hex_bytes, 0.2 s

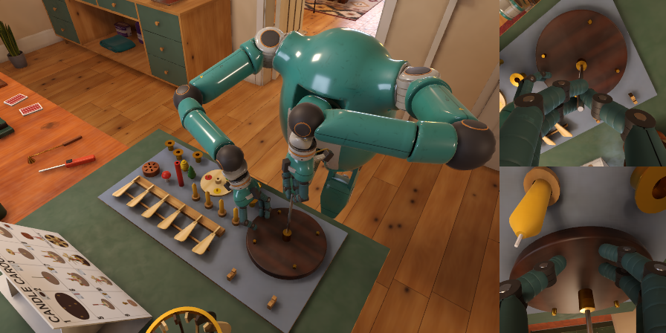R 31 801 601, 34 93 -14, 58 -8 81, 35, tips 0 -27 146, 12 25 147, -12 25 147. L 118 631 546, 0 100 0, 30 0 -95, 0, tips 0 6 144, 12 -2 144, -12 -10 147. Base. Camera 850, 0 69 72, 100 0 0

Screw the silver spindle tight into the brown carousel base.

800800800800800800B5C8008008008008008008008008007F181B8007FF7FAD50FFF8007CE7E580081A7F680082C7F1800800800
